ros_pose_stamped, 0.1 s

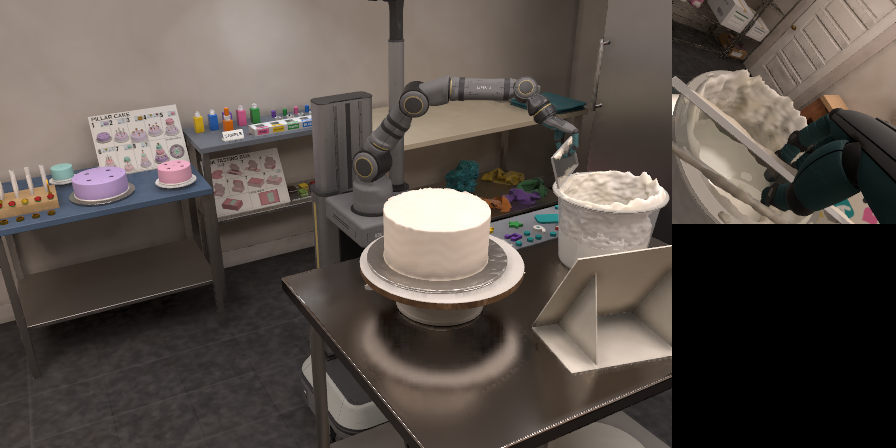R 504 385 290, 17 5 -98, 90 40 17, 0, tips 9 26 105, 18 37 100, 3 40 101. Base. Camera 1791 -907 895, -83 37 -42, 42 90 -4
pose: {position: {x: 0.5043, y: 0.3846, z: 0.2903}, orientation: {x: 0.544, y: 0.835, z: 0.066, w: 0.057}}
gripper: {position: 0.0004}
thumb: {thumb_x: 0.0087, thumb_y: 0.0256, thumb_z: 0.1050}
index: {index_x: 0.0179, index_y: 0.0368, index_z: 0.0996}
middle: {middle_x: 0.0027, middle_y: 0.0403, middle_z: 0.1011}
base: {forward: 0.0000, left: 0.0000, turn_left: 0.000}

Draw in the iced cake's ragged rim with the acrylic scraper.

pose: {position: {x: 0.5033, y: 0.3866, z: 0.2775}, orientation: {x: 0.550, y: 0.830, z: 0.065, w: 0.062}}
gripper: {position: 0.0000}
thumb: {thumb_x: 0.0109, thumb_y: 0.0412, thumb_z: 0.1007}
index: {index_x: 0.0162, index_y: 0.0302, index_z: 0.0955}
middle: {middle_x: 0.0038, middle_y: 0.0355, middle_z: 0.0981}
base: {forward: 0.0000, left: 0.0001, turn_left: 0.000}
